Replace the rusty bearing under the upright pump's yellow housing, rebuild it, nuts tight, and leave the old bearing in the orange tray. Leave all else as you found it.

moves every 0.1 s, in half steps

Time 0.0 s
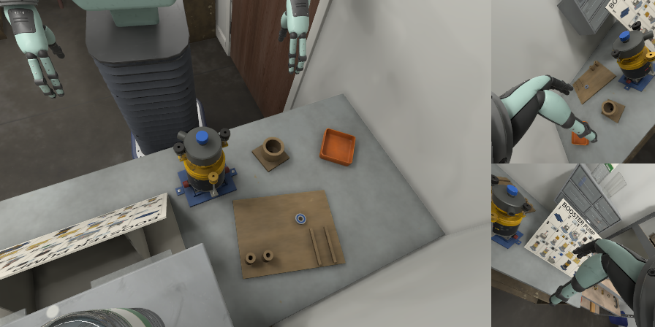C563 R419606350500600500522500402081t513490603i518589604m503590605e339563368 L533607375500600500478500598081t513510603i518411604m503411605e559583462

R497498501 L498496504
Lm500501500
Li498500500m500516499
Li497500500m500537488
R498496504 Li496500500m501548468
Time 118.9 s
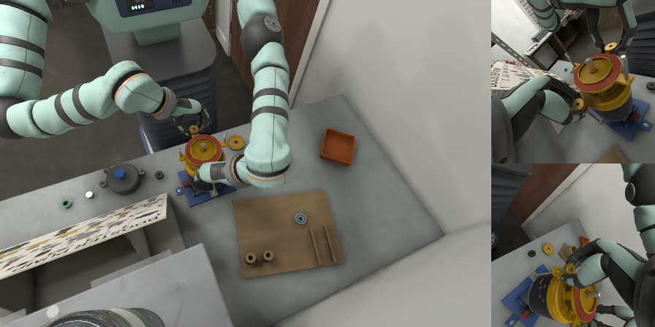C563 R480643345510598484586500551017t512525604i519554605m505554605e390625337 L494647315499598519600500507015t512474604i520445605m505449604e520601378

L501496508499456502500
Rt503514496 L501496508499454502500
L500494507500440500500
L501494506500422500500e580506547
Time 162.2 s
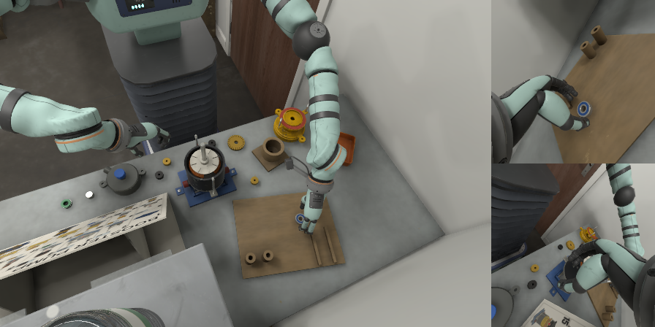C563 R456647334500600500581500559040t513513604i520565605m505566605e371581334 L555681303500600500503500600046t512490604i520432605m506431605e550613396

L500494507
hold
hold
hold
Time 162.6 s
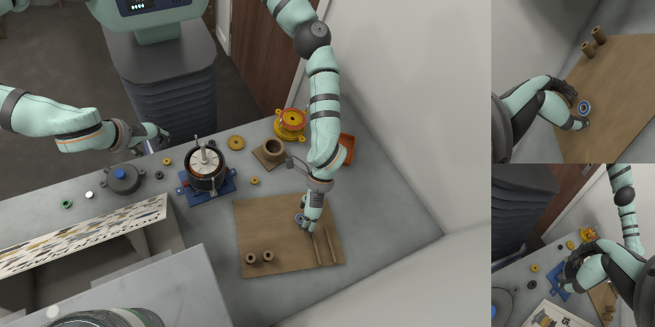C563 R456647334500600500581500559040t513513604i520565605m505566605e371581334 L555680304500600500503500600046t512490604i520432605m506431605e551613396

L498512503t500493500i500506500m500506500
L495526504t500488500i500511500m500511500
L495520504t500487500i500512500m500512500
L498508503t500495500i500506500m500506500
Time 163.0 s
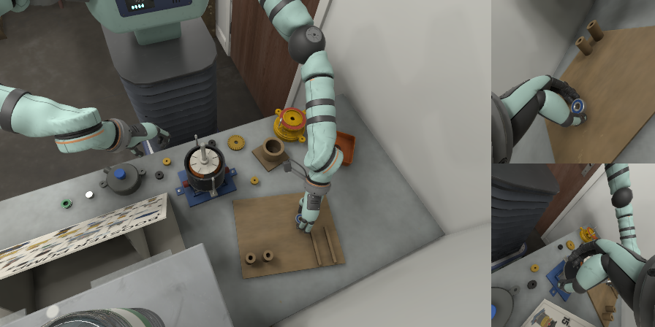C563 R456647334500600500581500559040t513513604i520565605m505566605e371581334 L555685303500600500503500600027t512481605i520442606m506441605e548616395

L499502504t501496499m499502499
Lt501491498i499503499m499503499
Lt501487497i499505498m499505498
Lm500505498
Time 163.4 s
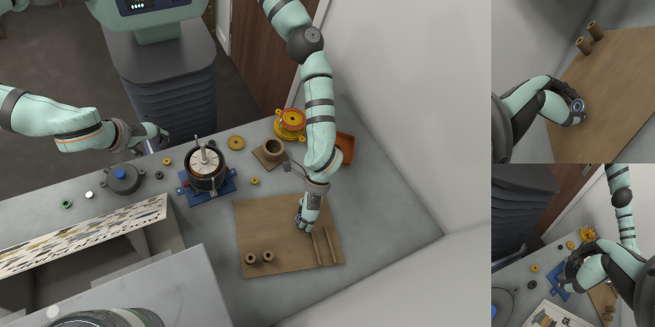C563 R456647334500600500581500559040t513513604i520565605m505566605e371581334 L555685303500600500503500600024t513479604i520442605m505441605e547616395

Lt501487497i499507499m500506498
Lt501488497
hold
hold
hold
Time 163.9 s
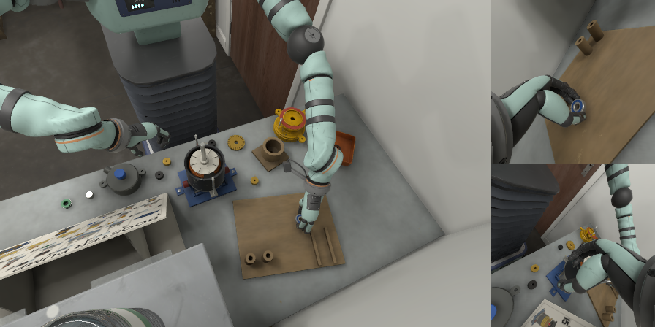C563 R456647334500600500581500559040t513513604i520565605m505566605e371581334 L555685303500600500503500600024t513479604i520443605m505442605e547616395

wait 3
L501496506
L501488506
L499478504
L498472503t500492498i500504498m500504499
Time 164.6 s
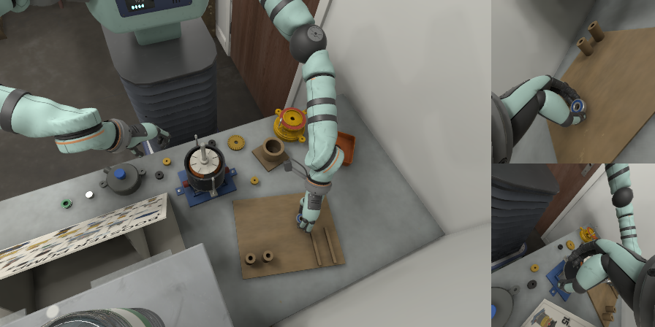C563 R456647333500600500581500559040t513513604i520565605m505566605e371581334 L555683303500600500503500600024t513479604i520443606m505442605e549615396

L496480505
Li499504499
L499494504
hold
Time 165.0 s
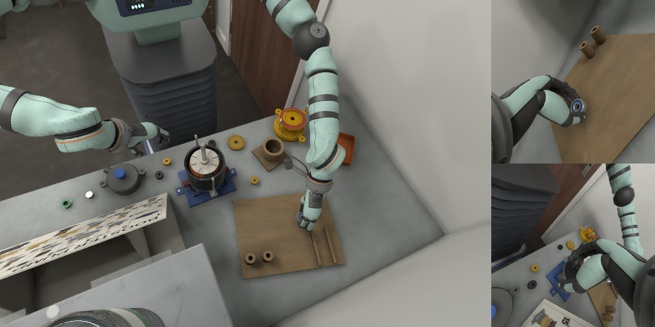C563 R456647334500600500581500559040t513513604i520565605m505566605e371581334 L555681304500600500503500600024t512479604i520442605m505441605e550614396

L496492505e499494494
L479478511e516478505
L457460520e530462513
L440446529e535450517
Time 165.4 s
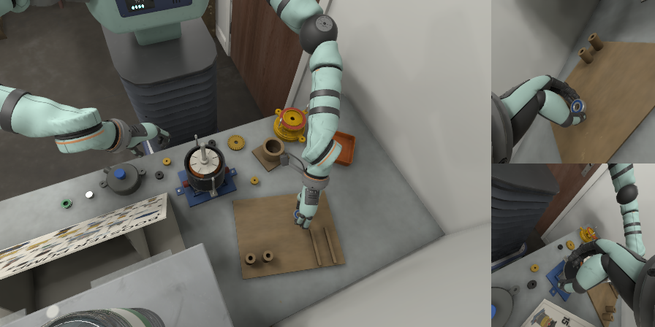C563 R456647334500600500581500559040t513513604i520565605m505566605e371581334 L550677305500600500503500600024t512479604i520442605m505441605e555608398

L428436535502502501500t500490498i500505499m500505499e529446515
L423432534t500488497i500506498m500506498
L422432533
L420434535t501487497i499507498m500507498
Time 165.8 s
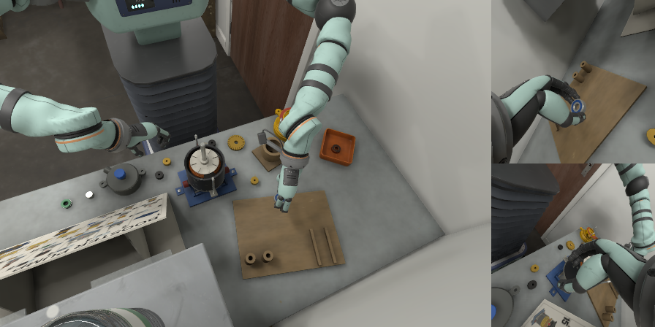C563 R456647334500600500581500559040t513513604i520565605m505566605e371581334 L534663312500600500504500600024t511479604i520443605m505441605e560596401

L423432534i499506499
L423432534
L422432533
L422432533
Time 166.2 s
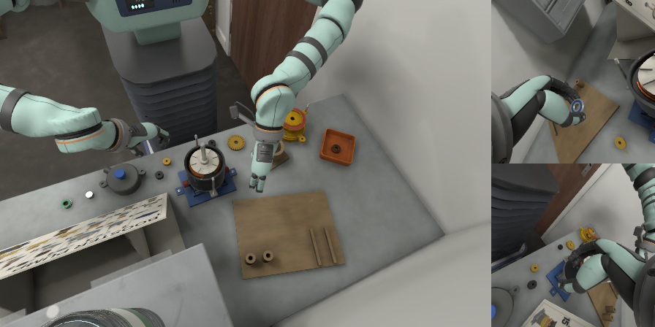C563 R456647334500600500581500559040t513513604i520565605m505566605e371581334 L517649319500600500504500600024t511478604i520443605m505441605e560587401

L422432533
L422432533
L424432533e473450482
L424434533e469450481
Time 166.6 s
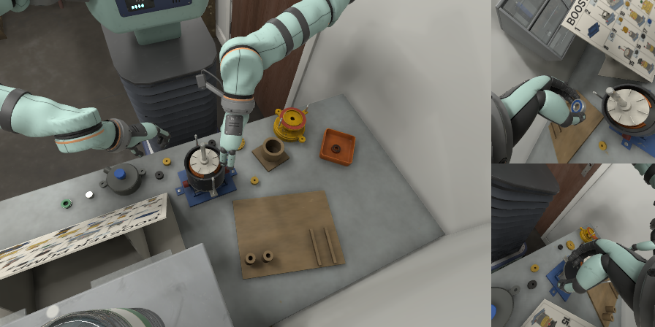C563 R456647334500600500581500559040t513513604i520565605m505566605e371581334 L500635326500600500504500600024t511478604i520443605m505441605e556577398

L428440531e468454483
Re503494500 L445464526
L464488518
L483496509t503489498m500506498
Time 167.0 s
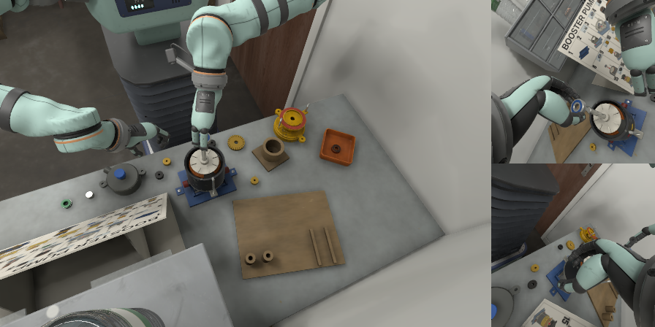C563 R456647334500600500581500559040t513513604i520565605m505566605e371580334 L488627331500600500504500600024t511478604i520443605m505441605e550569395

Lt502492498i499504499m500505498
hold
Lt501491498m500505499
L500498503m500504499
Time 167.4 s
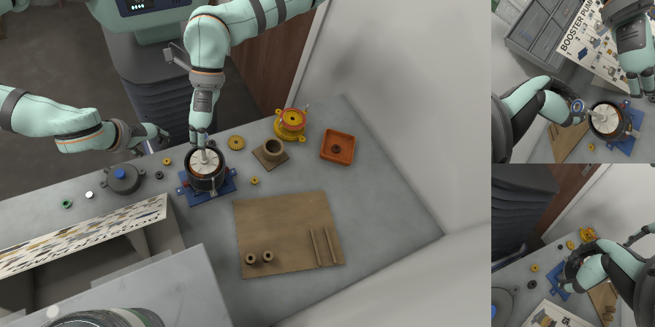C563 R456647334500600500581500559040t513513604i520565605m505566605e371580334 L487627331500600500504500600024t512479604i520443605m506442605e550569395

hold
hold
L502500501
hold
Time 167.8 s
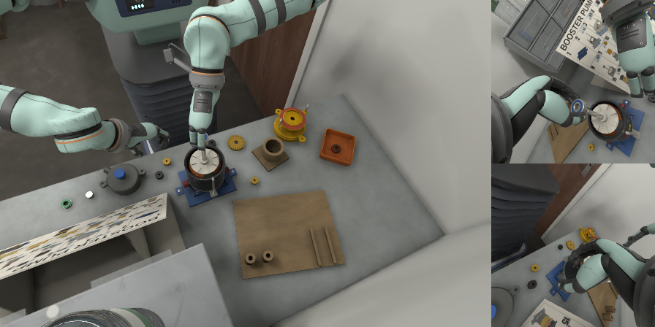C563 R456647334500600500581500559040t513513604i520565605m505566605e371580334 L487628331500600500504500600024t512479604i520443605m506442605e550569395

hold
L500496503
hold
L500504503
L503520502
L503528502
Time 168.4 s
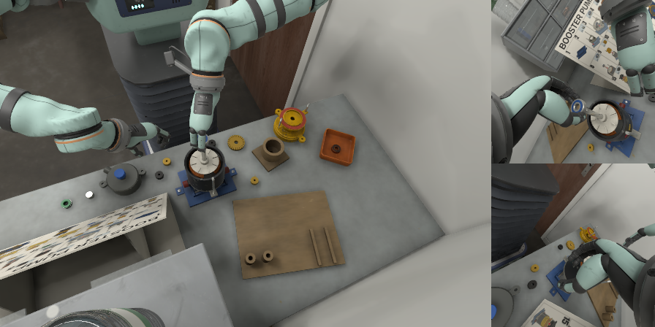C563 R456647334500600500581500559040t513513604i520565605m505566605e371580334 L487630331500600500504500600024t512479604i520443605m506442605e550571395

L500520503
L500514503
L500518503
L500526503
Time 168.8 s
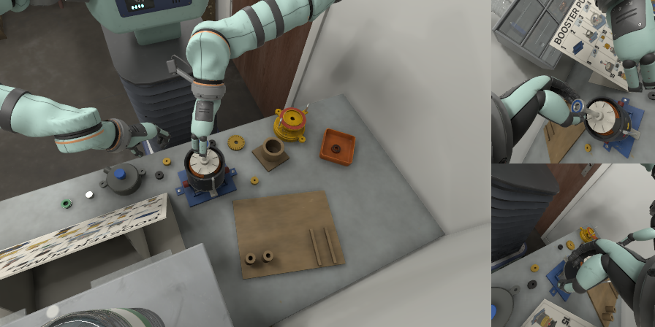C563 R456647334500600500581500559040t513513604i520565605m505566605e371580334 L487635331500600500504500600024t512479604i520443605m506442605e550574394

L500538503
L500544503
L500546503t501489498i499505499m499505499
L500540503t501487497i499506499m499506498
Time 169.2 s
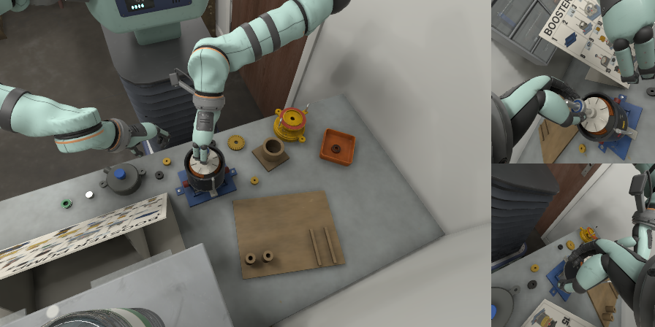C563 R456647334500600500581500559040t513513604i520565605m505566605e371580334 L487644331500600500504500600024t512479604i520443605m506442605e550580392

L500530503
L500518503t501489497
Lt501491498i500504499m500504499
Lt501490498i500505499m500505499
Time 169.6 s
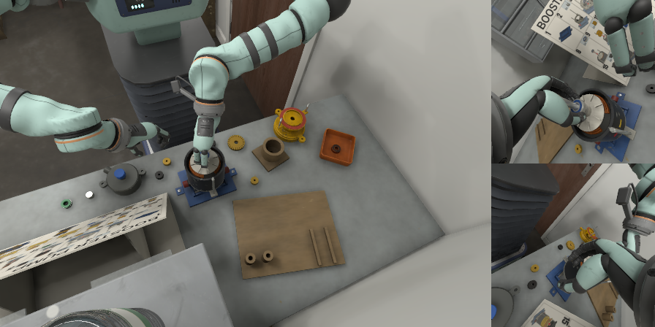C563 R456647334500600500581500559040t513513604i520565605m505566605e371580334 L487648331500600500504500600024t512479604i520443605m505442605e550583392

L502504501t501488498
Lt501486496i499506498m500506498
L500502503t501493498i499503499m500503499
L500498503t500500499i500499500m500500501
Lt500501500m500499500
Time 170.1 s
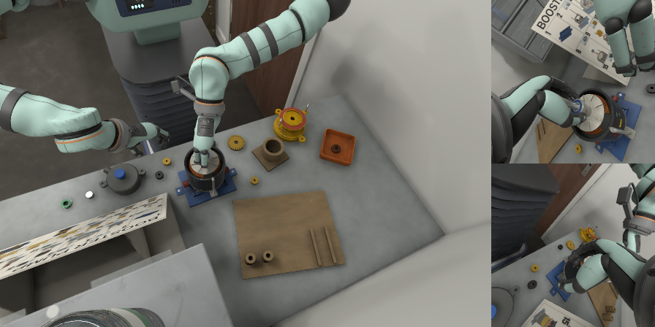C563 R456647334500600500581500559040t513513604i520565605m505566605e371581334 L487648331500600500504500600026t512480604i520442605m505441605e550583392

L500498503t500502500i500498500m500498500
L500492503t500502500i500498500m500498499
L500482503t500503500i500497500m500497500
L500480503m500498500
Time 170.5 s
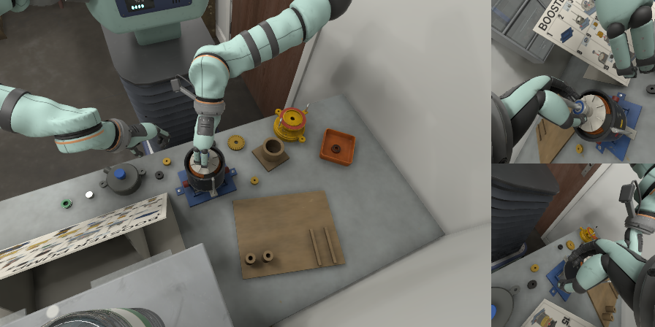C563 R456647334500600500581500559040t513513604i520565605m505566605e371580334 L488646331500600500504500600031t512483604i520440605m505439605e550582392

L501484506i500497500
L501490506
Lm500499500
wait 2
Lt501495500i500505500m500505500
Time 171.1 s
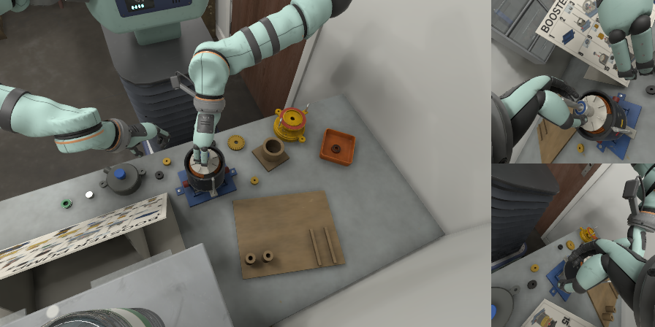C563 R456647334500600500581500559040t513513604i520565605m505566605e371580334 L488645331500600500504500600034t512484604i520437605m505438605e550581392

Lt501489500i500511500m500511500
Lt501494500i499503500m500502500
Lt500501500i500501500m500501500
Lt500499500i500503500m500503500
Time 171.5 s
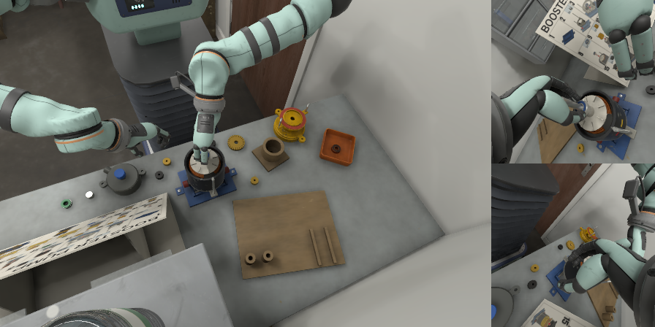C563 R456647334500600500581500559040t513513604i520565605m505566605e371580334 L488645331500600500504500600022t513477604i520443605m505443605e550581392

Lt500498500m500504500
Li500505500m500505500
Lt500496500
Lt500496499i499503499m500502499
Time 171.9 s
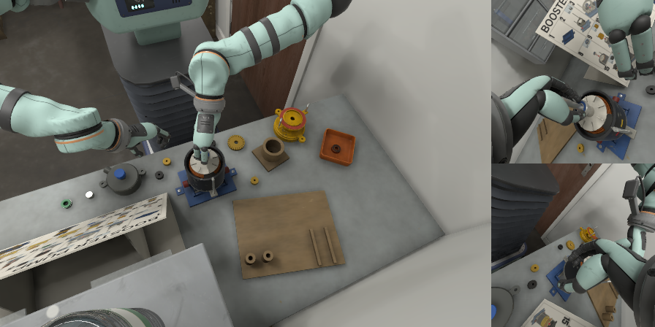C563 R456647334500600500581500559040t513513604i520565605m505566605e371580334 L488645331500600500504500600015t513475604i520448605m505448605e550581392

Lt501486496i499508497m500507497
Lt500501500i500501500m501500500
Lt500494498i500503499m500503499
Lt501490497i499505499m500504499
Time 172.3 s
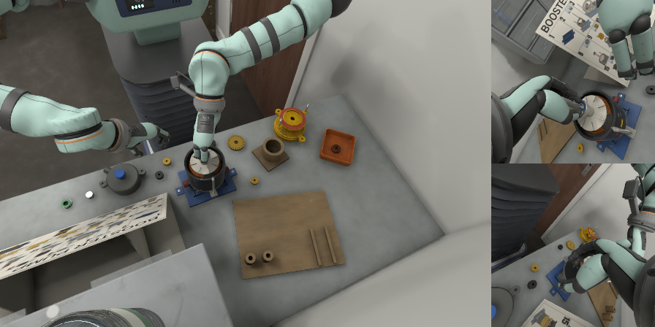C563 R456647334500600500581500559040t513513604i520565605m505566605e371580334 L488645331500600500504500600006t513470603i520451604m505451604e550581392

Lt501492498i499504499m500504499
Lt500495499
Lt500497499
Lt500498500i500502500m500502500
Lt499500500i500501500m500501500
Lt500501500i501500500m499500500
hold
L500502503i500499500m500499500
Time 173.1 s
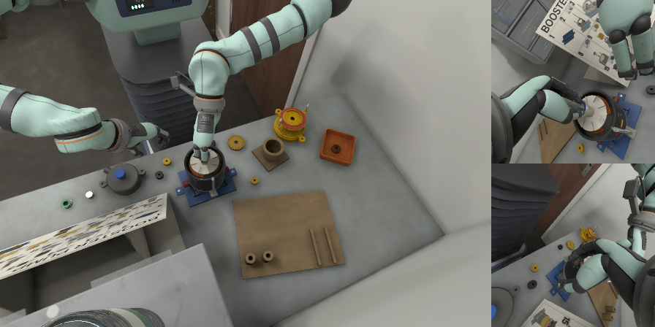C563 R456647334500600500581500559040t513513604i520565605m505566605e371580334 L488645331500600500504500600006t513471603i520452605m505451604e550581392

L500510503i499500500
L500516503t500500501
L502524504t499502501i500499501
L503534502t500500501i500500501m500500501
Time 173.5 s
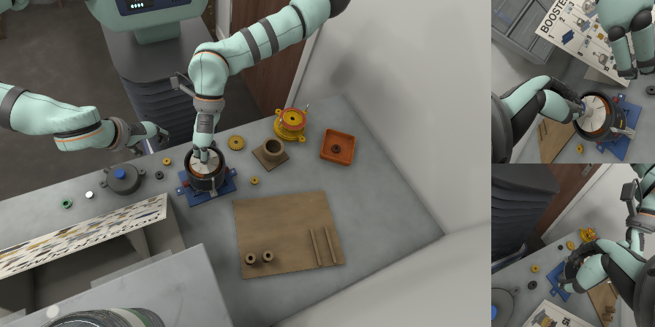C563 R455647334500600500581500559040t513513604i520565605m505566605e371580334 L487646331500600499504501600006t513471604i519453604m505452603e550582392

L503542502
L503542502
hold
Lt500501500i501497501
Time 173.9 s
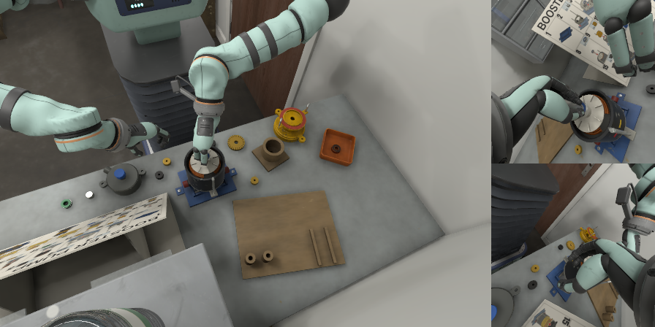C563 R456647334500600500581500559040t513513604i520565605m505566605e372581334 L487648331500600499504501600006t513472604i519454604m505453603e550584392

hold
Lm500498502
L504518505i500499501m500499501
L504504505t500500501i500500501m500500501
L502496504t500501500i500499500m500499500
L502492504t500502500i500498500m500498500
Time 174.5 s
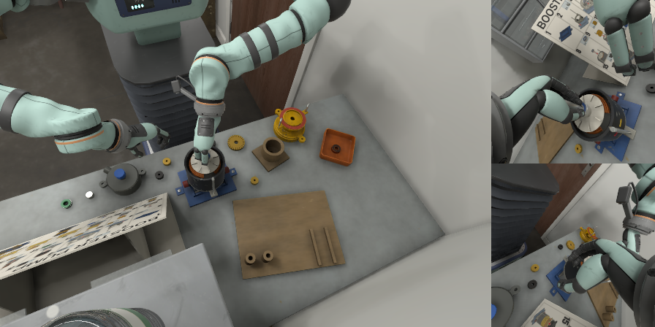C563 R456648333500600500581500559040t513513604i520565605m505566605e372581334 L488648331500600500504500600006t513473604i519455605m505453604e550584392

L501490506t500502500i500496500m500497500
L498486506t500503500i500496500m500496500
L499488504t500508500i501487500m500490501
L500490503t500509500i500487500m500489501
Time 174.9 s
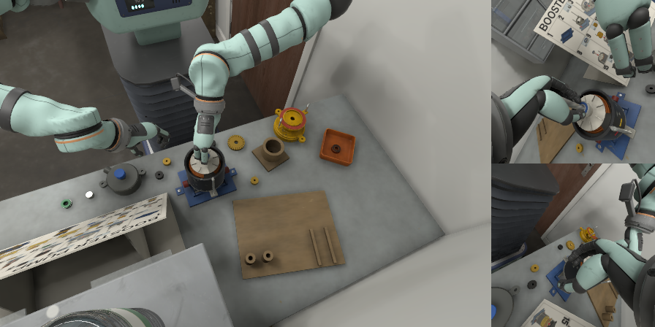C563 R456647334500600500581500559040t513513604i520565605m505566605e371580334 L488646331500600500504500600015t513476604i519449605m505448604e551582392

L502492501i500489501m500491501
Lm500495501
hold
hold
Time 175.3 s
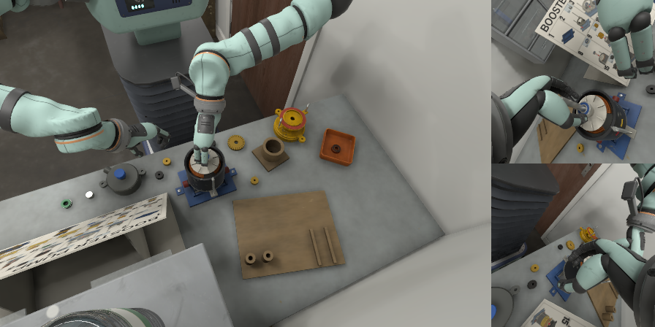C563 R456647334500600500581500559040t513513604i520565605m505566605e371580334 L488646331500600500504500600032t513483604i520438605m505439605e551582393

L502502501505500506500t500494500i500505500m500505500
L503508500510498513500t500495500
L502506501i500505500m500505500
L500502503503500502500t500496500i500506500m500505500
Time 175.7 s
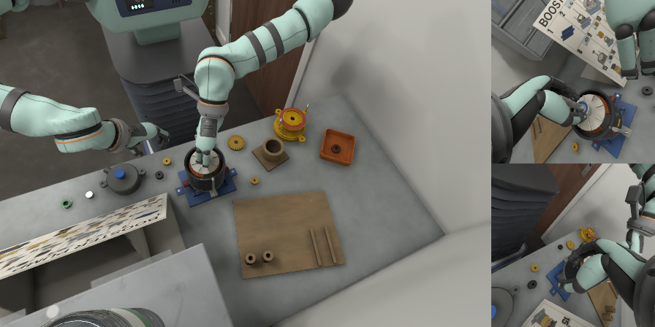C563 R456647334500600500581500559040t513513604i520565605m505566605e371580334 L488647331494600505503495600023t513479604i520442605m505443605e551583393

Li500505500m500504500
Lt500497500
Lt500497500m500502500
Lt500495499i500504499m500503499
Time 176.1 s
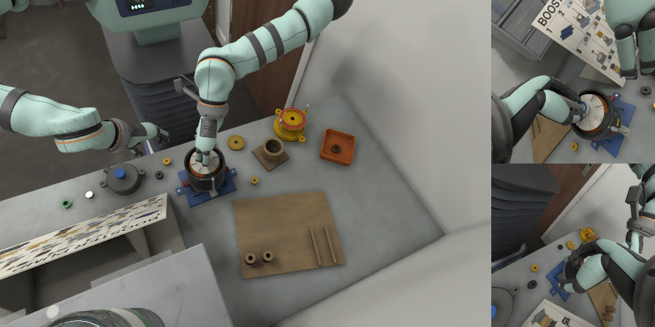C563 R456647334500600500581500559040t513513604i520565605m505566605e371580334 L488647331494600506503494600016t513476604i520447605m505447605e551583393

L500502503t500499500i500501500m500501500
L500508503t500496499i500503499m500502499
L500512503t501489497i499505498m500505498
L500514503t500500501i500499500m500497501
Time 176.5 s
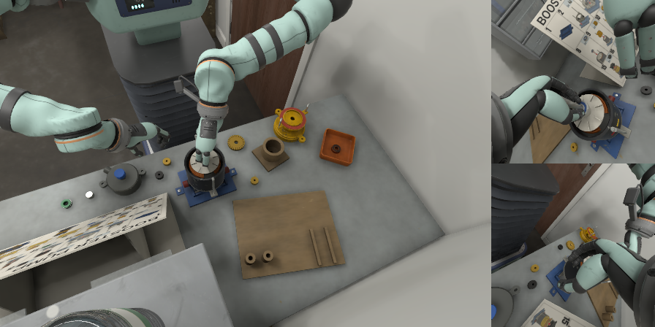C563 R456647334500600500581500559040t513513604i520565605m505566605e371580334 L488648331494600505504495600008t513472603i519451604m505452603e551584393

L500518503i501497501m500495502
L503520502t499504501i501495502m501494503
L503522502t499505502i501494502m501494504
Lt499505501i501494502m501494504
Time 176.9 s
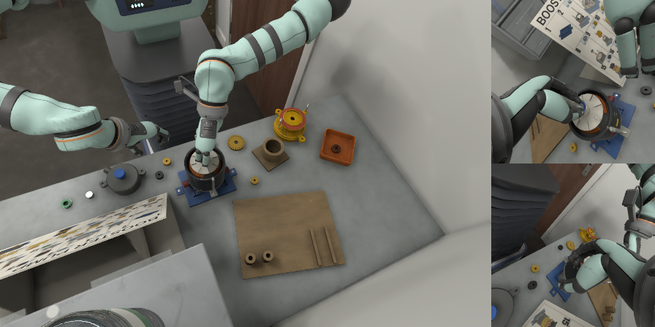C563 R456647334500600500581500559040t513513604i520565605m505566605e372581334 L487648331494600505504495600007t513471604i519452604m505451603e551585393

Lt499506501i501493502m501493504
Lt499506502i502492503m501492504
Lt499507502i502491503m501491504
L502514504t499514502i501483503m500484504
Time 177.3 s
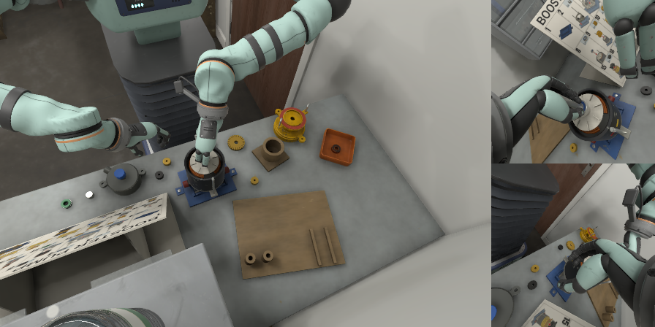C563 R456647334500600500581500559040t513513604i520565605m505566605e372581334 L488648331494600505503495600008t513471604i520451604m506450604e551585393

L502502504t500520501i502478502m500478503
L500496503498500496500t500513499i501477500m500478502e497490498
L498494503490500490500t501503499i500486499m500482501
L498488506490500490500t500497499i499502499m500499499
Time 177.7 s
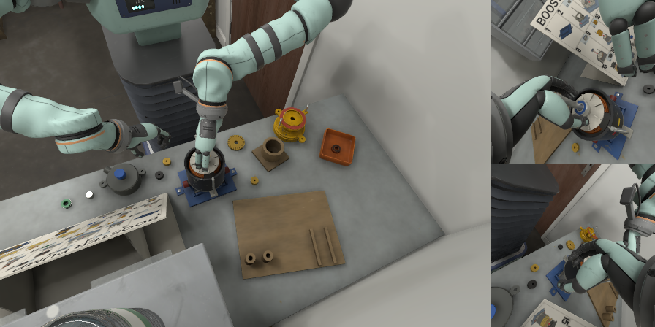C563 R456648333500600500581500559040t513513604i520565605m505566605e371581334 L488648331498600502503498600047t512488605i521429606m506428607e551583392

L500484507i499508500m500508499
L501486506i499509500m500511499
L500490503t500499500i500505500
L502494501
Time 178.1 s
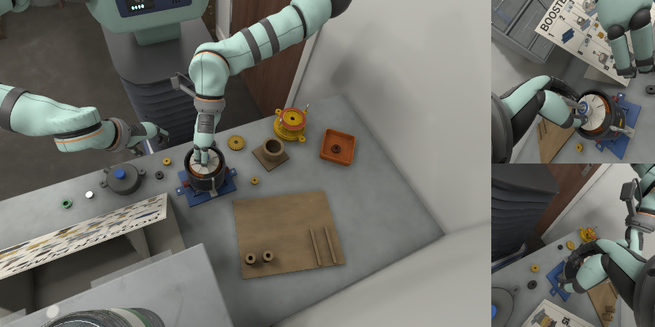C563 R456647334500600500581500559040t513513604i520565605m505566605e371580334 L488646332500600500503500600035t512484604i520437606m506437606e550582392

hold
hold
hold
Le494490498
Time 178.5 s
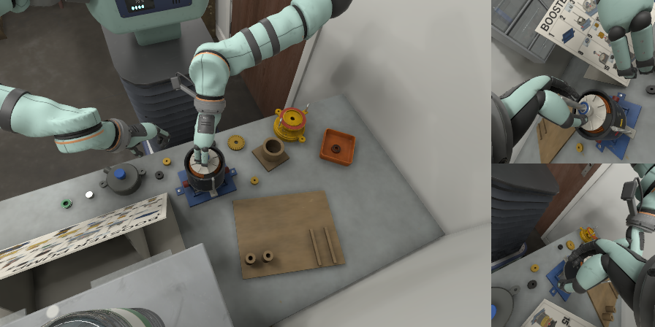C563 R456647334500600500581500559040t513513604i520565605m505566605e371581334 L488646331500600500503500600034t512484604i520438606m506438606e551581392

Le485458496
Le468426493
L499498502e455412493
Re503498500 Le446416494
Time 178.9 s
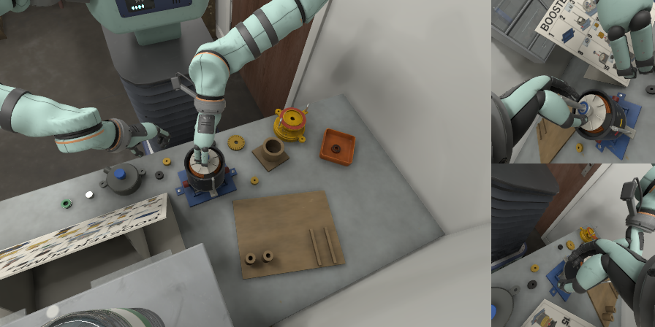C563 R456647334500600500581500559040t513513604i520565605m505566605e371580334 L488646331499600500503500600034t513484604i520438606m506438606e544567391

Le438424495
Le432432496
Le430438499
hold
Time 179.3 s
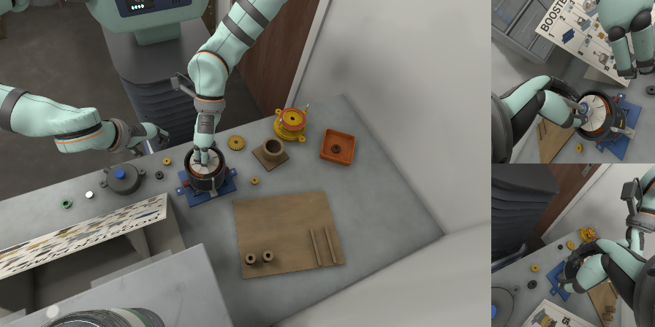C563 R456647334500600500581500559040t513513604i520565605m505566605e371580334 L488646331499600500503500600034t512484604i520438606m506438606e530551391

L502496504e481490498
Le493496500
hold
hold
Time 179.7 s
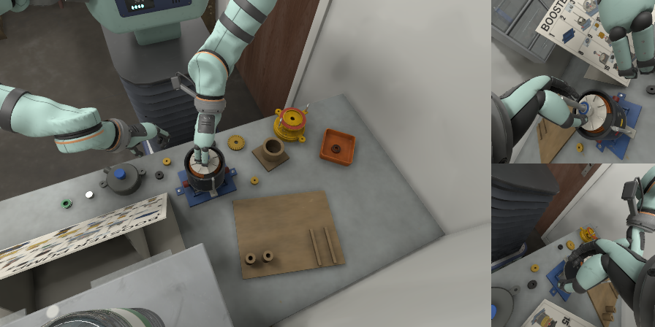C563 R456647334500600500581500559040t513513604i520565605m505566605e371580334 L488646331500600500503500600034t512484604i520438606m506438606e528550391

Rt500504500i500496500m500496500 L498474503i500501500m500501500
R504498505t500506500i500497500m500497500 L498450503t501495499i499504499m500504499
R521498521t500502500i500499500m500499500 L500438503t500499500i500501500m500501500
R544498539t500503500i500499500m500499500 L502436504498502499500
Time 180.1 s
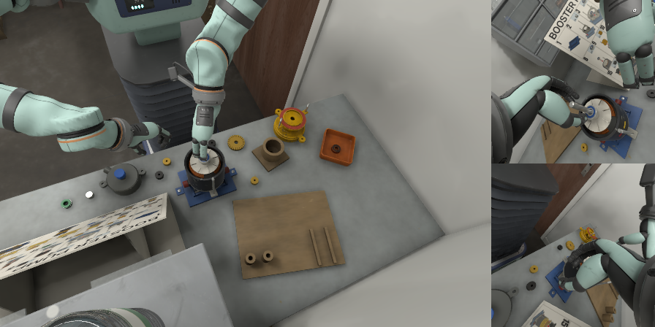C563 R458647335500600500581500559033t513517604i520563605m505563605e373580333 L487637331500600500503500600029t513482604i520440605m506440605e526543395

R561500555t501512498i499494500m500494499 L504438505
R570502569t500501500i500499500m500499500 L511442506500504500500m500499500
R569502578t501511498i500495500m500494499e577488489 L531460516500510500500
R566502581t499494501i501502500m500501501 L554482529500516500500e573508533
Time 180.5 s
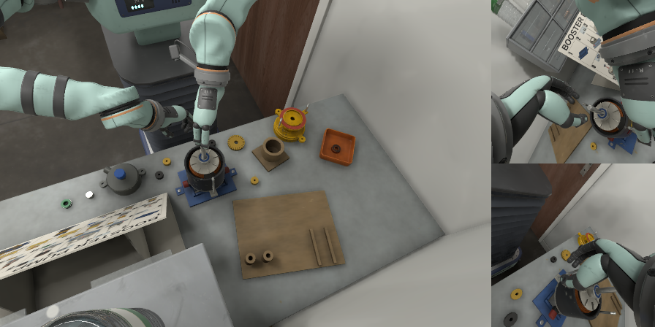C563 R472648349500600500581500559025t513522603i520560605m505560605e387579330 L490626333500600500508500600031t513483604i520439605m506439605e528536403

R566502581m500501501 L573504539500522500500e599528539
R568502582 L586522546500524500500e610546544
R569502581 L590532547500524500500e609558551
R569502578 L589534546500526500500e596560556
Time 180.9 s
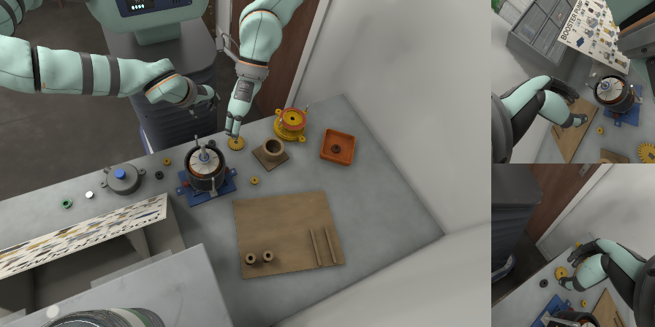C563 R487649367500600500581500559031t512518604i520561605m505561605e407574331 L508630341500600499525501597031t513483604i520439605m506439605e552544413

R572502571 L586536546501526498500e582558561
R577502564 L584534545501526498500e566552561
R582504558 L584536545501526498500
R586508549 L584538542500526500500
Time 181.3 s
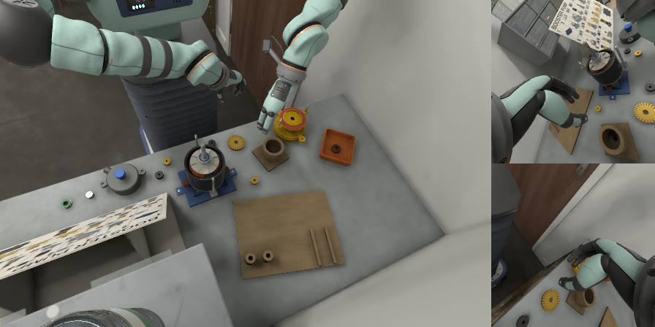C563 R504651381499600500581500559031t512517604i520561605m505561605e429572338 L528638351500600500543500590031t513483604i520439605m506439605e568556428

R592514538 L584542542500526500500
R594518532 L581546542500528497500
R592526525 L575552540500528497500
R587534522 L570558537501526498500
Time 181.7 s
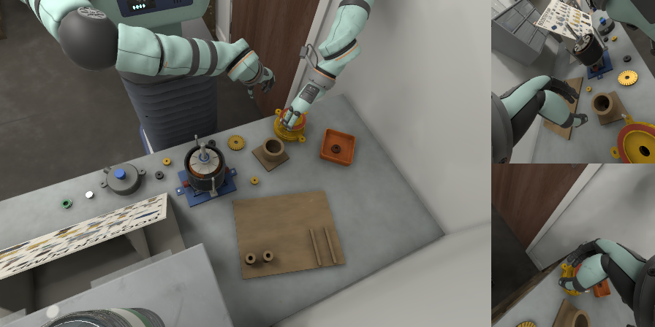C563 R525656389499600500580501559031t512517604i520561605m505561605e446583347 L547649360500600500560500580031t513483604i520439605m506439605e576572441

R579544518e560570556 L566566533500526500500
R567554514 L555574530498526499500
R550564511 L543582523500526497500
R532568507 L529584518501524498500e503572482
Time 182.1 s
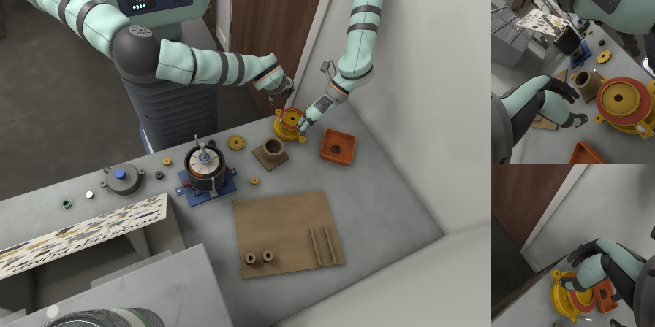C563 R541668393499600500580500559031t512517604i520561605m505561605e457599360 L560666367500600500575500566031t513483604i520439605m506439605e579585443

R516560502 L513572510500518500500e501568483
R503544500 L502552504498510499500e499554489
R496522499498500499500 L497524500e498532496
R494506501 L496504502
